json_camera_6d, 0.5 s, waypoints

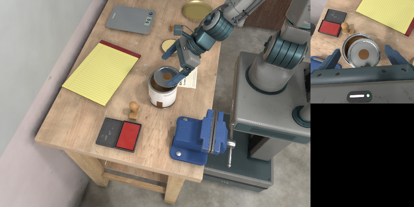R 45 -119 833, -62 47 63, -12 -85 52, 110. Camera 817, 0 -51 -86
{"arm": {"position": [0.045, -0.119, 0.833], "rotation": [-0.778, -0.244, -0.579, -0.121, -0.846, 0.520], "gripper": 0.110}}

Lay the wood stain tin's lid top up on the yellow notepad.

{"arm": {"position": [0.043, -0.114, 0.846], "rotation": [-0.777, -0.246, -0.580, -0.120, -0.846, 0.520], "gripper": 0.110}}
